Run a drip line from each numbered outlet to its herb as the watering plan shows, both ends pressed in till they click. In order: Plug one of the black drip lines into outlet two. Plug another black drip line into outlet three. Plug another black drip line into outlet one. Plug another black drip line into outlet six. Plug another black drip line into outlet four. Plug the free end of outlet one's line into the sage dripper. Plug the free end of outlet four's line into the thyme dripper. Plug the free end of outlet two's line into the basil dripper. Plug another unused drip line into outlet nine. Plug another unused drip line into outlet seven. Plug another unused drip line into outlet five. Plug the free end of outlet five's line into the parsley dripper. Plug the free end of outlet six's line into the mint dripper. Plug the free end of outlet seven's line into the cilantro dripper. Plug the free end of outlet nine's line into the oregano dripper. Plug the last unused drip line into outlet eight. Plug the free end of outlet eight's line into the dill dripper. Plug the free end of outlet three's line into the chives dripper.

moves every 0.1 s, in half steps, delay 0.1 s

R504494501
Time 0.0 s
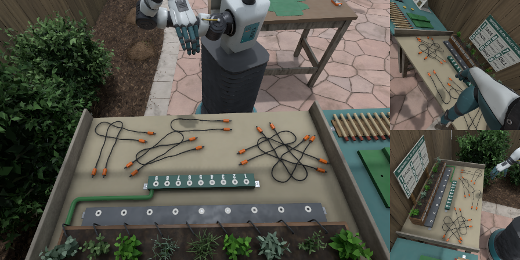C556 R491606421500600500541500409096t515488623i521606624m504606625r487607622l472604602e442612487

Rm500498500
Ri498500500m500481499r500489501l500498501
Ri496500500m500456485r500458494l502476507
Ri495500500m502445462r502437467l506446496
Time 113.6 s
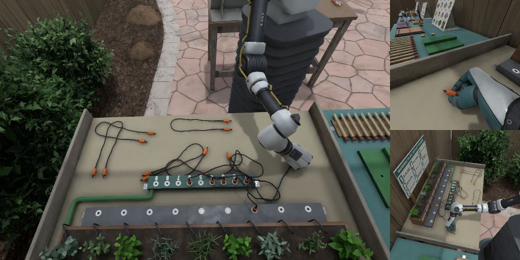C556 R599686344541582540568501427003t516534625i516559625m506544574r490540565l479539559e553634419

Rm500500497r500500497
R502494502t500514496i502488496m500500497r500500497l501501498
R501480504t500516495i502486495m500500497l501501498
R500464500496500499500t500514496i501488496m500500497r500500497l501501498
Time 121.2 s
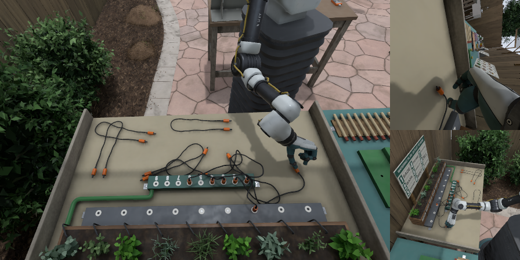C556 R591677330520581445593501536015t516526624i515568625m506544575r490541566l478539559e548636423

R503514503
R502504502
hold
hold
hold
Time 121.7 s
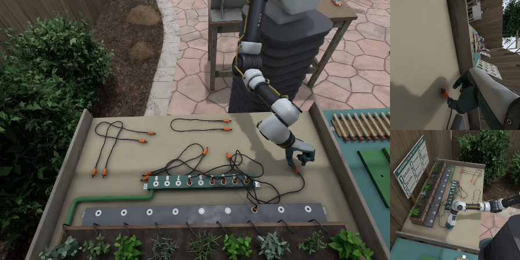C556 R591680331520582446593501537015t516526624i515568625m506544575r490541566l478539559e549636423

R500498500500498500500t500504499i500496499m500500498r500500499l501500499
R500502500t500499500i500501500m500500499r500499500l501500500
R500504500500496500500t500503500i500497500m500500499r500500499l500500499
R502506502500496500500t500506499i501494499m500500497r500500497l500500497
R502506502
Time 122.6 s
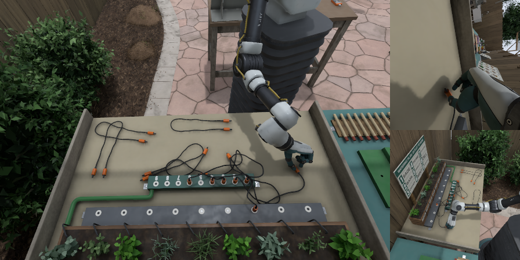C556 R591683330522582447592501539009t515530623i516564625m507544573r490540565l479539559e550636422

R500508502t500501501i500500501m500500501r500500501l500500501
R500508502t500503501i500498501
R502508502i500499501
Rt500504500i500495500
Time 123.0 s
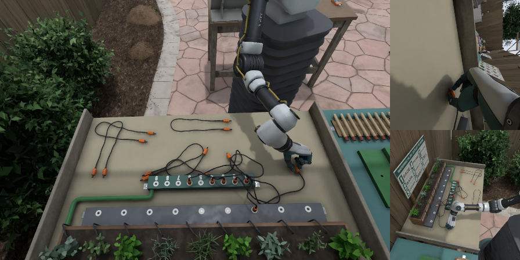C556 R591686330522582447592501539007t515531624i516563626m507544574r490540566l478539560e550636422

Rt500505500i501494500
Rt500501500i501494500
Rt501505498i501495498m500500499r500500499l501500499
Rt501509497i501492497m500500497r500500497l501500497
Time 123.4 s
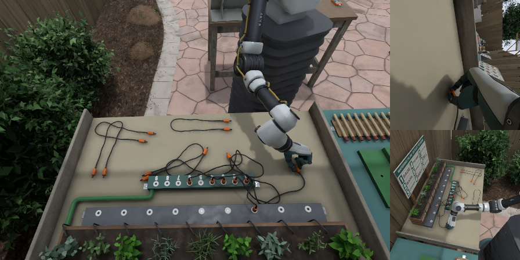C556 R592685330522582447592500539003t515534625i515560627m507544574r490540566l478539560e550635422

Rt501510497i501491497
Ri502490497m500500497r500500497l501500497
Rm500500497r500500497l501500497
Rm500500497
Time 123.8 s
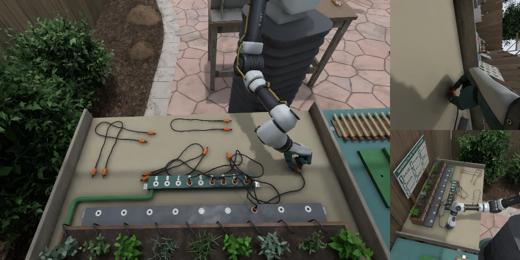C556 R592686330522582447592500539002t515535624i515560626m507544571r491540563l479539557e550635422

R500498502t501512496i502487495m500500497r499500497l500500498
R500490502t502515495i503484494m500500497r499500497l500500498
R499480504500496502500t501514496i502486495m500500497l500500498
R498470508502484502500t501509497i501491497m500500497r500501497l500501498
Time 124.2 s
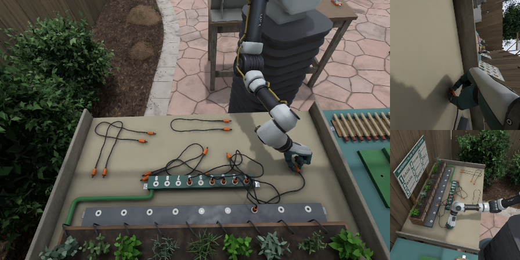C556 R591685330522582447592501539002t515535624i516559625m507544567r490540559l479539554e550636422

R498472512502470502500t501507498i501493498m500500497r500501498
R497480516501458504500l500501499
R496488518501452504500r500502500l500501500
R495492522503448503500t501509498
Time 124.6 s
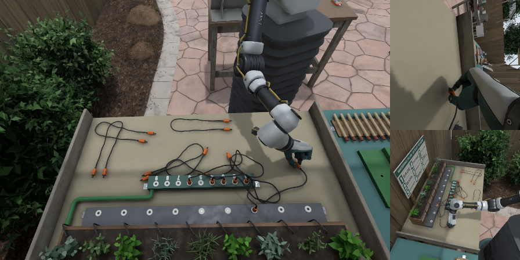C556 R591681333531583453581503558002t515534624i516559626m507544564r490541557l479540552e549633418

R493494523504446501500t501510497i501491497r500502499l500501500
R495494525502444500500t501512496i501489496l500501499
R494496527500446498500t501513496i502488496m500501499
R494500527501450496500t501514495i502486495
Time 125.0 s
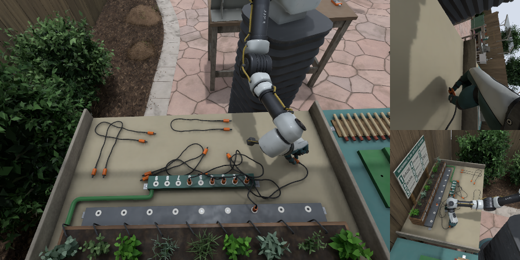C556 R590680337546583469554502584002t515535624i516559625m507544564r490543557l478542552e553626409

R493506523501458496500t501516495i502485495
R497512516501470496500
R498518512498482498500t501514495i502487495r500500499
R501516506t501512496i502488496
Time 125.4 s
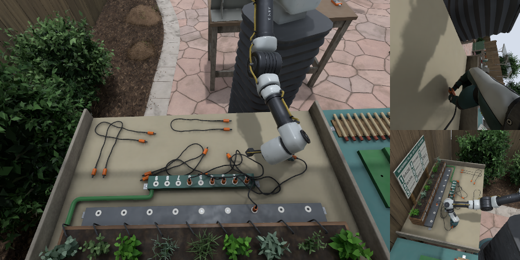C556 R589683341555582482530500595002t515535624i516560626m507545563r490543556l478542551e558619402

R501510504t500507498i501493498
R502502502t500501500i500499500r500500501
Rt500498500i500502500
Rt500497500i499503500
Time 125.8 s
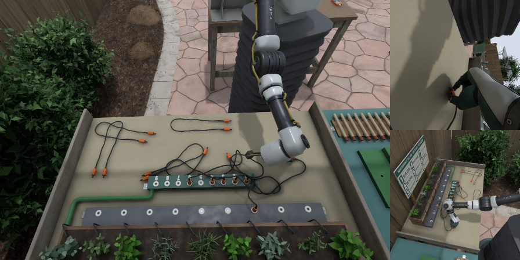C556 R589685342555581483529501596004t515534625i515561626m507545563r490543556l478542551e560617400

Rt500492500i500507500m500500502r500500501l500499501
Rt500491500i500508500m500501504r500499502l500500503
R501496504t500494500i500505500m500499505r500497504l500499504
Ri500501500m499498507r500497504l501497504
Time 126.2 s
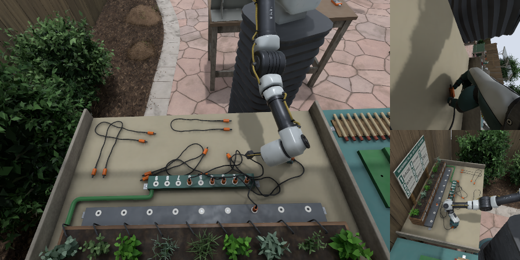C556 R589685342555582483529501596015t515526625i515568626m507546566r490542558l478541553e560617400

Rr500497504l501498504
Rm500499505r500500502
Rm500500502r500500502l500500503
R502494502t500501500m500500502r500500502
R502492502r500500502
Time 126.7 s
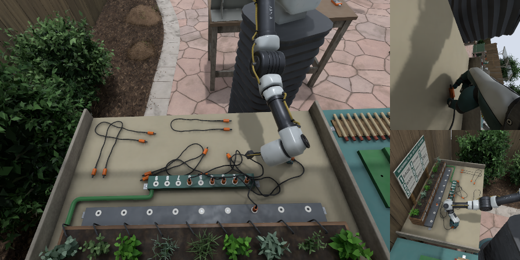C556 R589685342555582483529501596015t515525625i515568626m506543573r490539563l479539558e560617400

R502486502
R501480504r500501501
R501472504r500501501
R501470504
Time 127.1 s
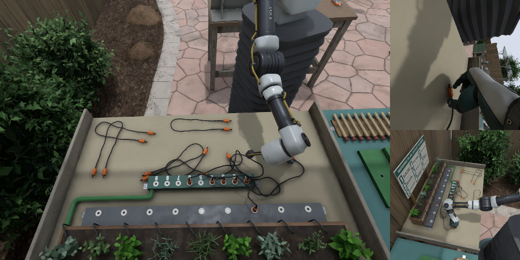C556 R589684342555582482529501596014t515526625i515568626m506543574r490539565l478539559e559618401

R501474504
R501482504
R500488502
hold
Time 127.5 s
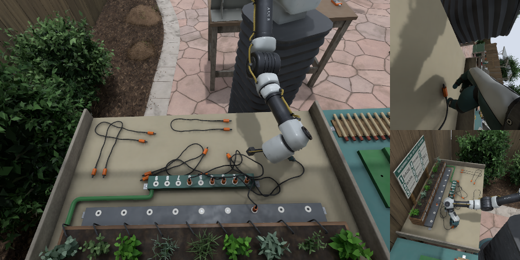C556 R589679342555582482529501596014t515526625i515568626m506543574r490540566l478539559e558620402

hold
hold
R501482504502502500500
R495468503502504498500
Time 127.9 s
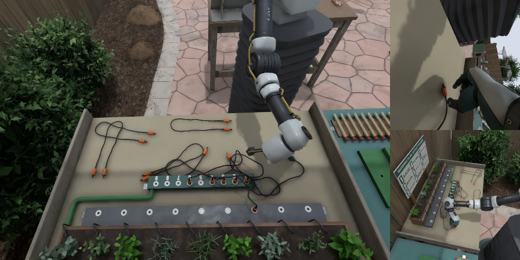C556 R589679342555582483529501596014t515526625i515568626m506543574r490540566l478539559e557620402

R476460507504512501500
R454460513508522502500
R428458521515530507500
R407452531520536510500
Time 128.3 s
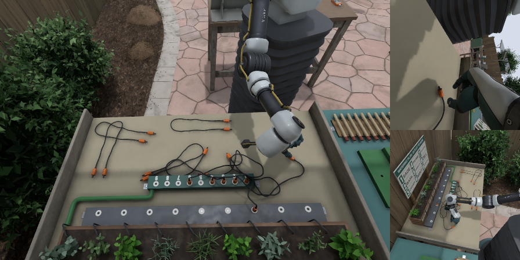C556 R582672343552583480539497592014t515526625i515568626m506543574r490540566l478539559e550623406

R396446539523540515500
R395442543523540517500
R407446542523536517500
R421452536519532514500
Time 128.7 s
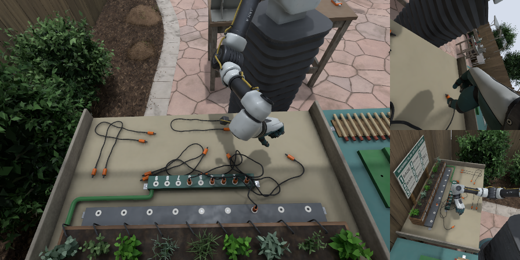C556 R561662350537591481563490577014t515526625i515568626m506543574r490540566l478539559e527623415

R438460530516526514500
R454470523512520511500
R477482513
R493492505503504503500
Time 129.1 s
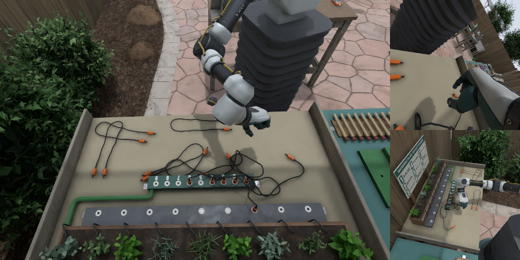C556 R549655355526596485576489564014t515526625i515568626m506543574r490540566l478539559e510615421

hold
R502498500500500500500
hold
hold
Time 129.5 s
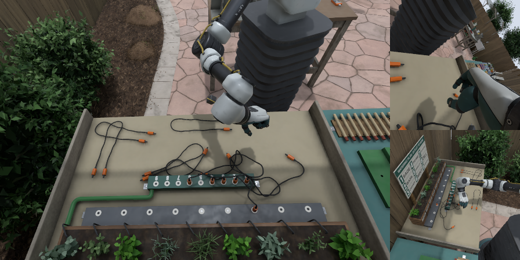C556 R548655355525596486576489564014t515526625i515568626m506543574r490540566l478539559e509614422

B500500503
B500500510
B500500521
B500500533
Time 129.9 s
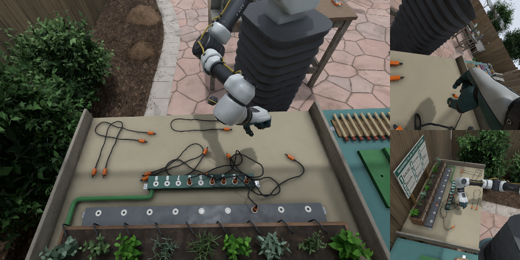C556 R551655355526596486575489565014t515526625i515568626m506543574r490540566l478539559e510614421

B500500543
B500500553
B500501561
B500501569
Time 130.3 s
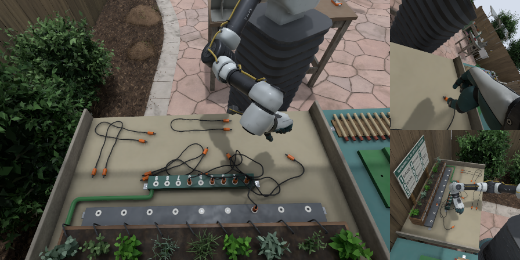C556 R569655349527596490565489575014t515526625i515568626m506543574r490540566l478539559e518614410

B500500573
B500500578
B500500579
B500500580
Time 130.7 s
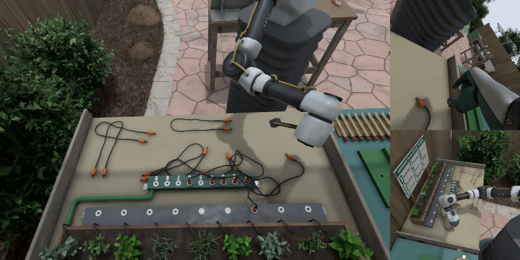C556 R600655345529596496547489588014t515526625i515568626m506543574r490540566l478539559e536614393

B500500578
B500501575
B500501569
B500500563
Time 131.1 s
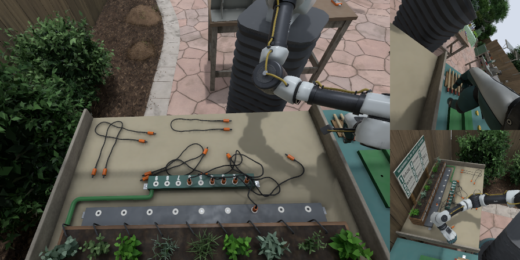C556 R631655348529596503526489596014t515526625i515568626m506543574r490540566l478539559e558614380

B500500556
B500500546
B500500537
B500500526
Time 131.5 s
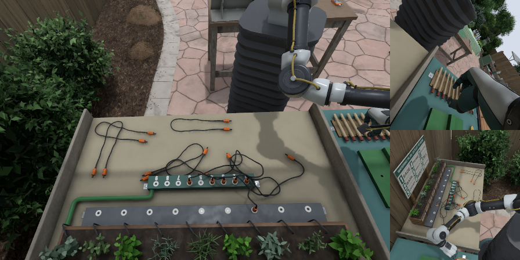C556 R652655354528596508510489599014t515526625i515568626m506543574r490540566l478539559e576614375

B500500514
hold
hold
hold
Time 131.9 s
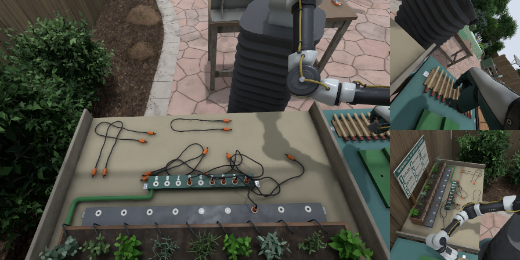C556 R657655356528596509506489599014t515526625i515568626m506543574r490540566l478539559e582614373

hold
hold
R486494499501502504500
R471490494502506511500
R452486486504510517500
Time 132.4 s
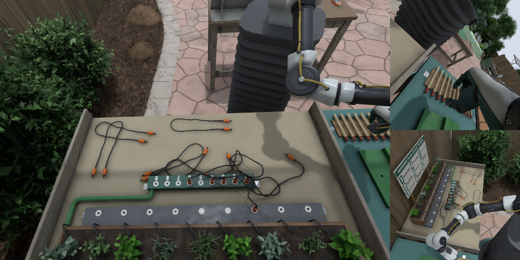C556 R656655356527596509507489599014t515526625i515568626m506543574r490540566l478539559e581614373

R436484482508514522500
R415490478510518529500
R401496475511522533500
R391510475512526537500
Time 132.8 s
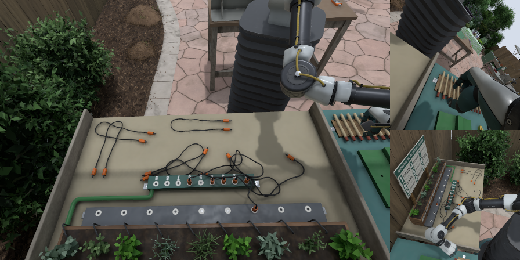C556 R643653352513598511518486597014t515526625i515568626m506543574r490540566l478539559e573606369

R387524474512530539500
R387538476510532539500
R386544478509532537500
R389548483507534534500
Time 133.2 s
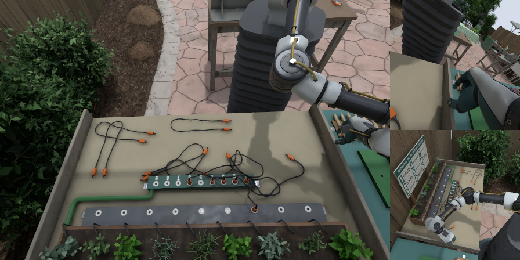C556 R620658346490598519541487590014t515526625i515568626m506543574r490540566l478539559e562596367

R391552485507534534500
R399552487504532531500
R412548491503528525500
R436544495500520518500
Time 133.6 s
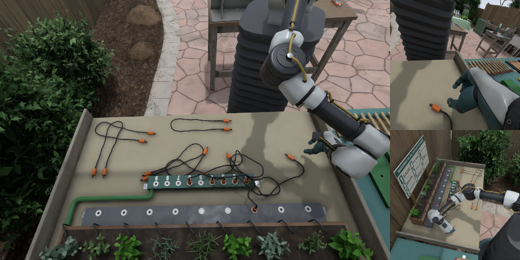C556 R598669343474592528563494578014t515526625i515568626m506543574r490540566l478539559e557593367

R462544498500512510500
R485534501499506506500
R497524503
R501510504
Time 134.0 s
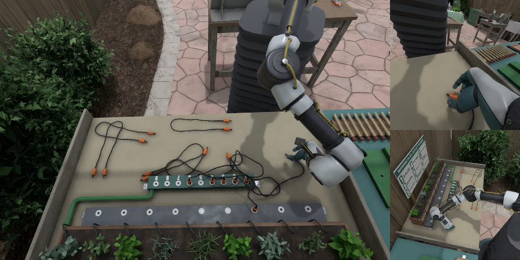C556 R588678341469590531571500570014t515526625i515568626m506543574r490540566l478539559e557599370

hold
hold
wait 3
R503496503
hold
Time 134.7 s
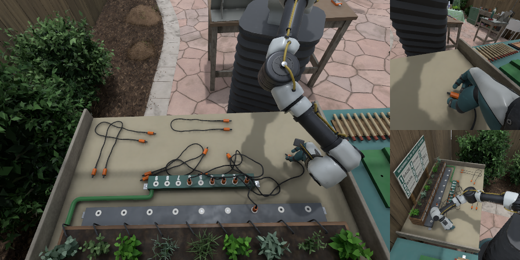C556 R588680341468590531571501570014t515526625i515568626m506543574r490540566l478539559e558600371

R503496505
hold
hold
hold
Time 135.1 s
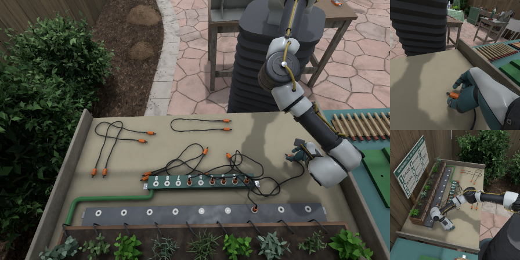C556 R588680342468590531571501570014t515526625i515568626m506543574r490540566l478539559e558601371

R506498501500498500500
R512500501500496500500
R518502502500492500500
R518504500500492500500
R514508501500494500500
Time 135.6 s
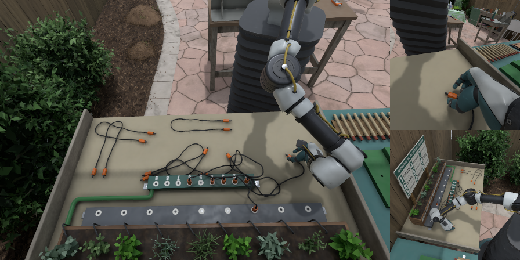C556 R590680341468590530569501572014t515526625i515568626m506543574r490540566l478539559e560603371

R510510502498496500500
R503514503
R501518504t500506500i500493500
R501516504
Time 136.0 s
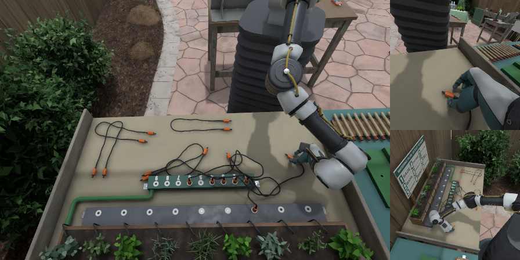C556 R592683341467590529567501574014t515526625i515568626m506543574r490540566l478539559e565608372

R501510504i500493500
Rt500505500i501493500
Rt499505500i500492500
Rt499505499i500492499
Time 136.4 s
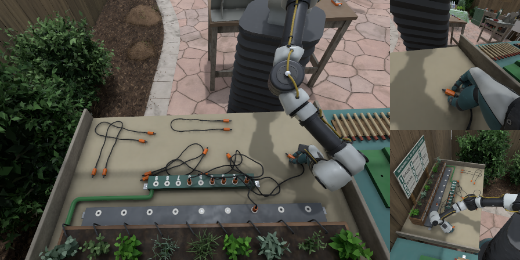C556 R592685341467590529567501575005t516532625i516561626m506543574r490540566l478539559e567610373

Rt500503499
Rt501507497i502490496m500500499r500500498l501500499
Rt501509497i502488495m500500497r500500497l501500497
hold
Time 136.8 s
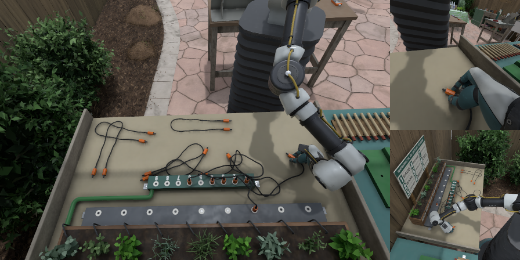C556 R592685341467590529567500575003t515533625i516559627m506543574r490540565l479539559e567610373

R498502502t500510497i501488496m500500497r500500497l501500497
Rt500510498m500500497r500500497l501500498
Rm500500497l500500498
R498494502500500500500t501514496i503484495m500500497r499500497l500500498
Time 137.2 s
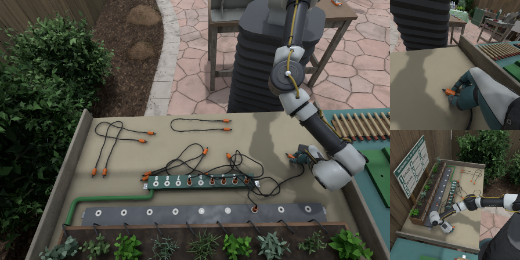C556 R592685341467590529567500575002t515534624i516558626m506543570r491540561l479539556e567610373

R500482502t501516495i503482494m500500497l500500498
R498466500499502504500m500500497r500501497l500501498
R501454496494504507500t502512496i502487495m500500497r500501498l500501498
R501456488487508514500t502508498i502491497
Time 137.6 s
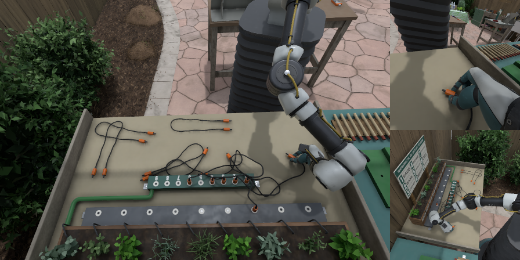C556 R592683340467590529567501574002t515534625i516558626m506544566r490540558l479540553e565608372

R500468480481514523500m500501498r499502499l500501499
R500478469475518530500t502510497m500501500l500501500
R497484465469522530500
R498488463465524531500
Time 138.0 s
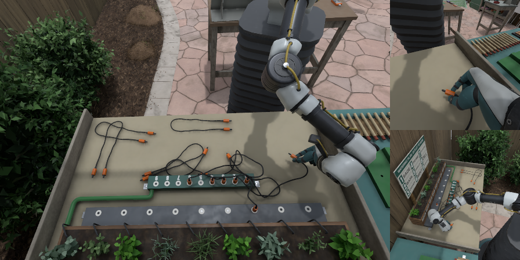C556 R591677336456587522571519567003t515533625i517557626m506544564r490542557l478541552e560601370

R495490464463524531500
R495492464463524529500t502511497i501490497
R493492466462524527500t502510497i501491497
R491492465460524526500r500500501
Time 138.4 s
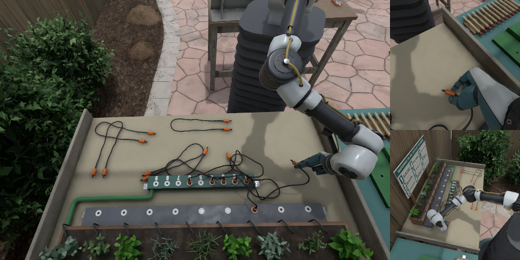C556 R590675327441580509574549547003t515533625i517558626m506545564r490542557l478541552e558597369

R489492467458524524500i501490497
R489492467459524522500
R488492469457524519500i501491497
R488492471455524517500
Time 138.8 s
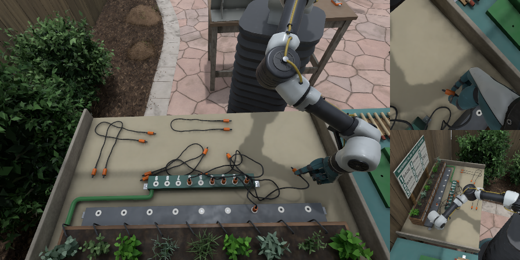C556 R587674319429570499569570517003t515533625i516558626m506545564r490542558l478541552e556596369

R483490472454524517500t502511497i501489497r500500499
R482488472454524515500t502512496i502488496m500500499r500501499
R481488473454524513500t502509497i501491497
R481488473453522508500t502511497i502489497
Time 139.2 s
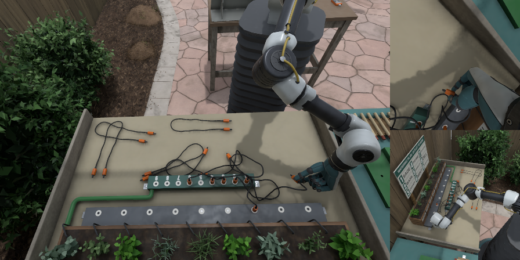C556 R584672313421561492561577482003t515533625i516558626m506545564r490542557l478541552e553596371

R479486475451522508500t501510497i501491497
R476484477452520506500
R474484478450520504500
R474482478449518501500
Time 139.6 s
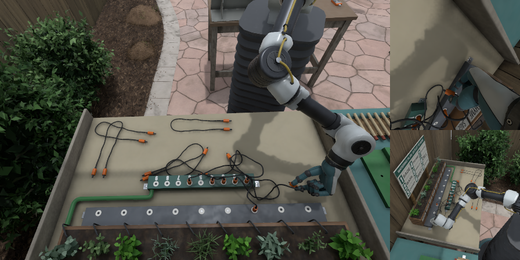C556 R580670307416553486552569449003t516533624i516558626m506545564r490543557l478541552e550597373

R472480478449518501500m500500501
R470480479449516499500t502512497i502489497m500501500
R468480479450514495500t502513496i502487496m500500499r500500499l500500499
R468480479450510494500t502514496i502485495
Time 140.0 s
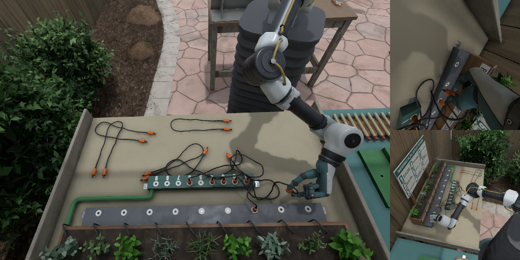C556 R574667301414547479544545422003t516533624i516558626m506545564r490543557l478541552e547599375

R466478478451510492500t501509498i501490497
R464482476453508488500
R465488474458504487500i501491497m500500501
R474504478471502490500r500500501l501500501
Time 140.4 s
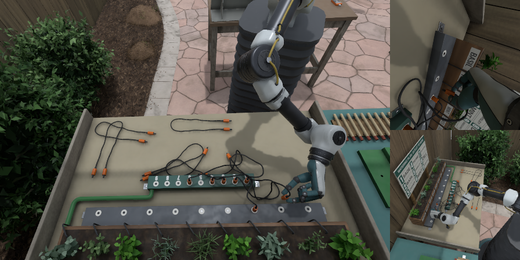C556 R567663296415544470540514409003t516533625i516558626m507545563r490543556l478541551e544598377

R488526491487500495500t502510497
R500536500m500500501
R503532503
R503518503t501509497
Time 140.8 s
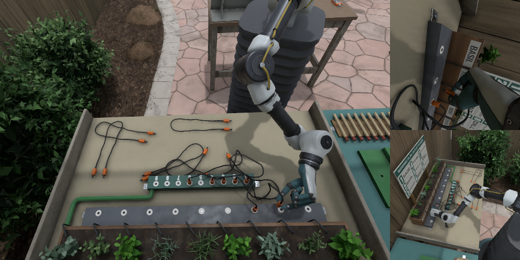C556 R563668293417544465539500408003t516533625i516558626m507545564r490543557l478541552e544606382

R502506502
hold
hold
hold
